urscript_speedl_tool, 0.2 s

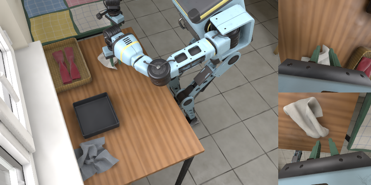R -130 1031 1130, 0 100 0, -67 0 74, 27. L -122 1079 931, 0 100 0, -92 0 -39, 29. Base. Camera 1148, 0 83 56, 100 0 0

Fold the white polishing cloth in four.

speedl(in_tool([0.000, 0.000, 0.000, 0.00, 0.00, 0.00]), a=5) # right
rq_move(192) # right
speedl(in_tool([-0.028, -0.007, 0.070, 0.00, 0.00, 0.00]), a=5) # left
rq_move(194) # left
set_base([0.000, 0.000, 0.00])
